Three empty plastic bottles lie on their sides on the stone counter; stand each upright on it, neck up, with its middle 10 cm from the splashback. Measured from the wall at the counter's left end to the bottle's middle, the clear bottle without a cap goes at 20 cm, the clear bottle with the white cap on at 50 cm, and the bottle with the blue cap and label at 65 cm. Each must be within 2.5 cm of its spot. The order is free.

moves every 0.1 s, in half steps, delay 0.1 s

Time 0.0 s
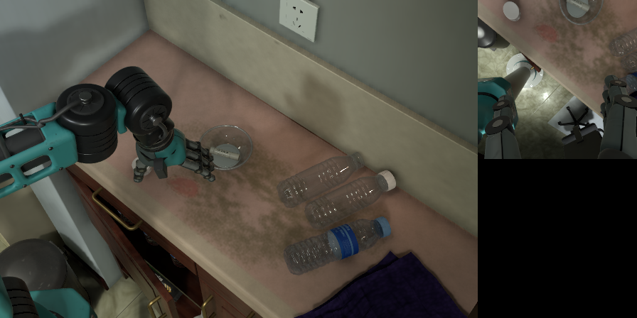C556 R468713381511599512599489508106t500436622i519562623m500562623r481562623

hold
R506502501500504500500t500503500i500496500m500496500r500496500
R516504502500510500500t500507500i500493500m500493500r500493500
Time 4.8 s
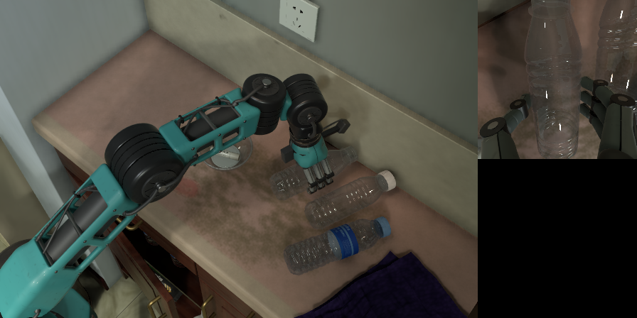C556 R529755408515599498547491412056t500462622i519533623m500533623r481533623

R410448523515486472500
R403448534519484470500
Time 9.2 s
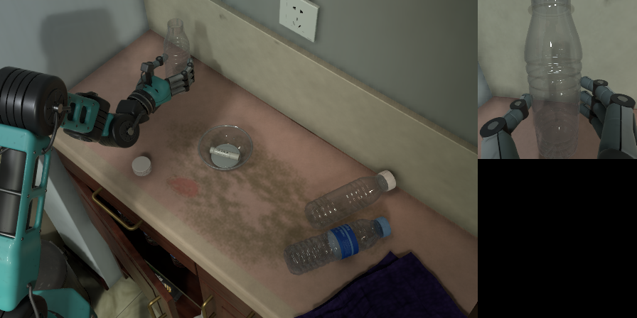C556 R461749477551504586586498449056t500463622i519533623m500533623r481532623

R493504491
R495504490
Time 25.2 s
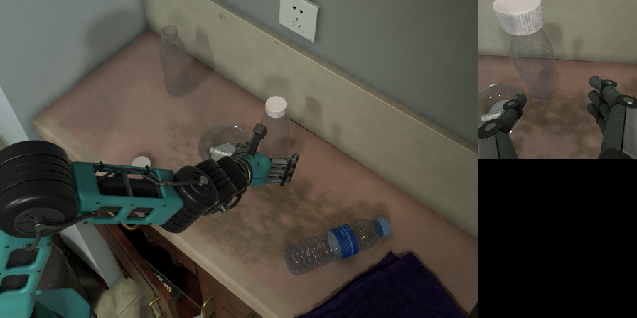C556 R512739406549557566582495443076t500454622i519544624m500545623r481544623

hold
R503496494496504504500i500501500r500501500
R509492485491508511500
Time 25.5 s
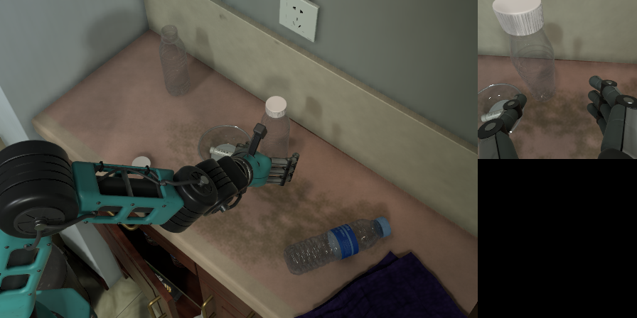C556 R512739406549557566582495443076t500454622i519544624m500545623r481544623

R519490472488516517500
R528494457484522522500
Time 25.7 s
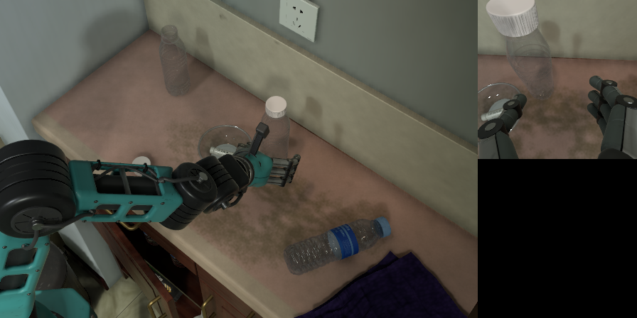C556 R513738404549562561580496440076t500454622i519545624m500545623r481545623

R535496444482524524500
R540500436482524526500
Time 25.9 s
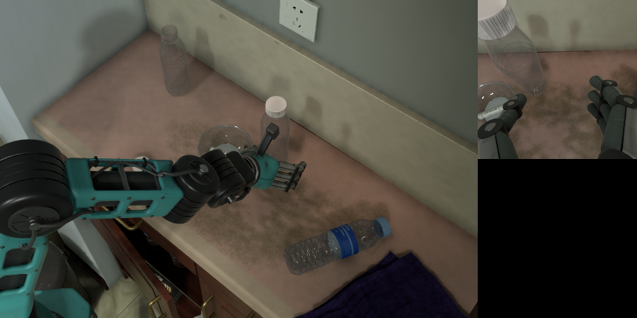C556 R517738399548570553575499433076t500454622i519545624m500545623r481545623

R544504433482524526500
R544504433482526526500
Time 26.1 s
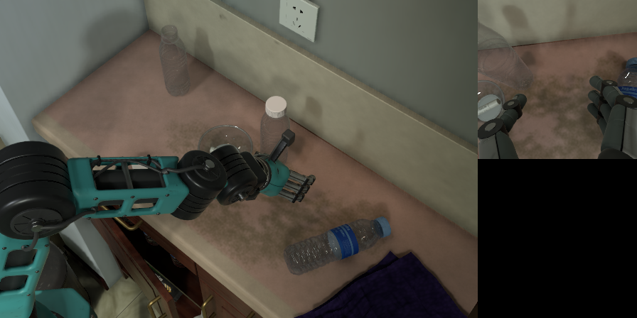C556 R521738392545577544568502427076t500454622i519545624m500545623r481545623

R544506435482524526500
R544508435482524526500
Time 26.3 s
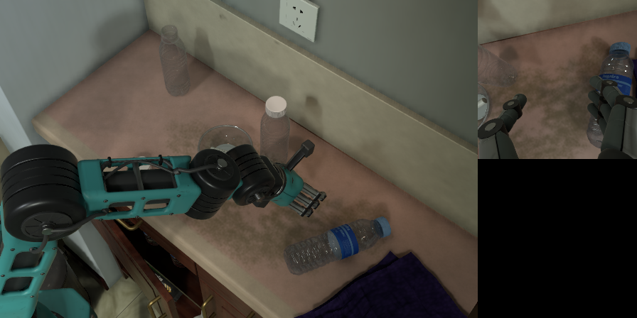C556 R526739384541584535561503421076t500454622i519545624m500545623r481545623

R544512435482524526500
R540516438482522526500
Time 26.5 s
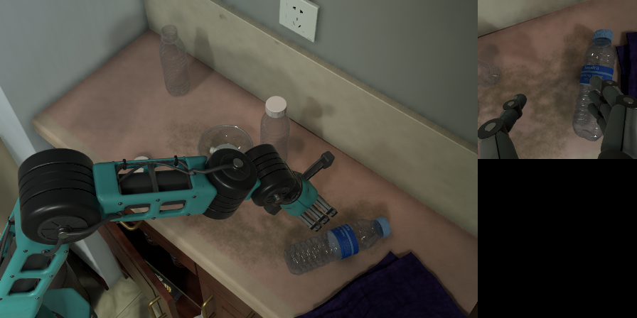C556 R531740377536590526554503416076t500454622i519545624m500545623r481545623

R535520448484522526500
R526520461484522526500
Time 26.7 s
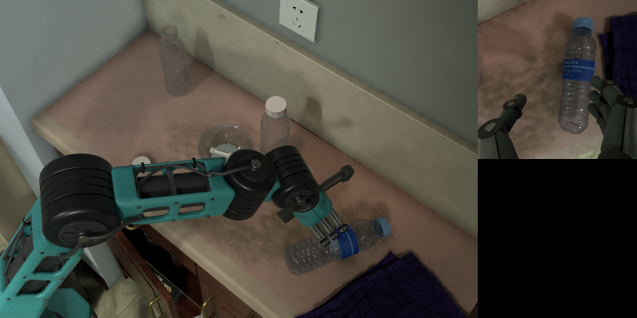C556 R535742370528594517546502411076t500454622i519545624m500545623r481545623

R516518478486516519500
R507514491491510513500
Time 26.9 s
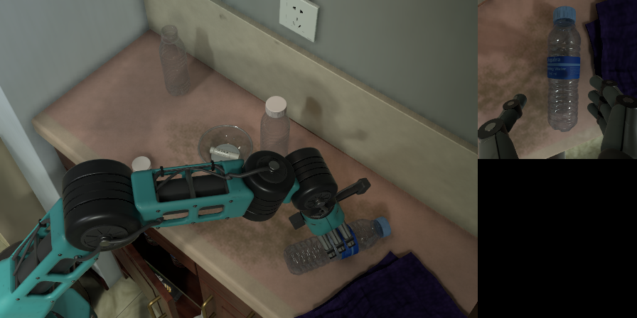C556 R537744367521597510539501408076t500454622i519545624m500545623r481545623

R502508498
R502504500498502502500
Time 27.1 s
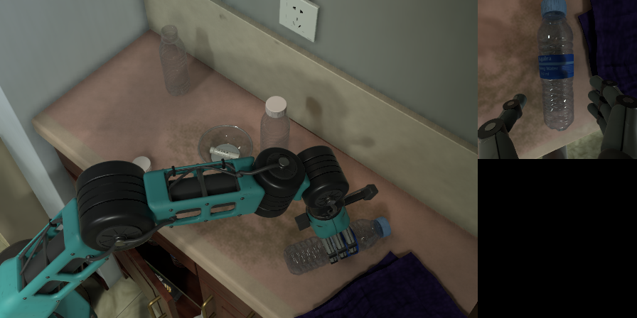C556 R538745366517598507536500407076t500454622i519545624m500545623r481545623

R500500500
hold
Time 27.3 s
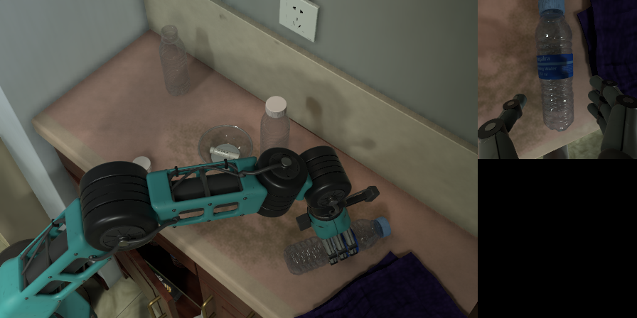C556 R538745366517598507536500407076t500454622i519545624m500545623r481545623

R500500500
R502506502498500504500
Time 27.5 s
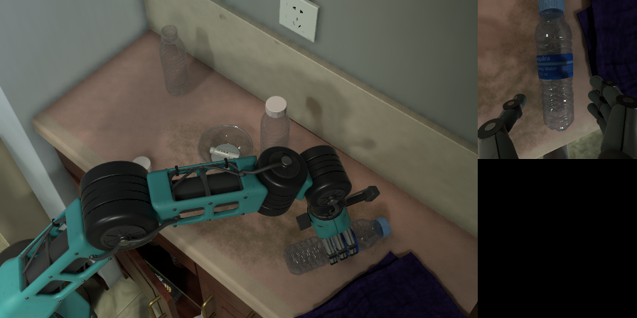C556 R538745366517598507536500407076t500454622i519545624m500545623r481545623

R504516504495500513500
R506536503492500521500
